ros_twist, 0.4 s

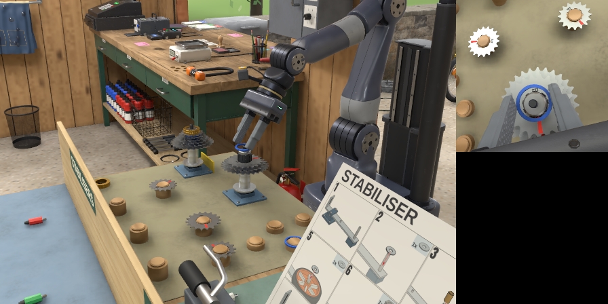R 440 45 1027, 56 6 -82, 11 -99 0, 41. Base. Camera 987 1044 1457, -42 -83 -37, -89 45 -1

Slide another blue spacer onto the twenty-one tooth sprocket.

twist: {linear: {x: 0.002, y: 0.001, z: -0.004}, angular: {x: 0.00, y: 0.00, z: 0.00}}
gripper: {position: 0.023}
cmd_vel: {linear: {x: 0.000, y: 0.000}, angular: {z: 0.000}}
